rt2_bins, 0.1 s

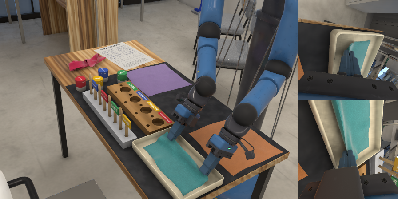R 533 158 30, 57 0 -82, 82 0 57, 2. L 534 348 31, 57 0 -82, 82 -1 57, 2. Base. Camera 1116 845 790, -47 -69 -56, -84 53 6

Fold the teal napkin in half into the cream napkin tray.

0 128 128 128 128 127 128 219 128 128 128 128 128 128 220 128 128 128
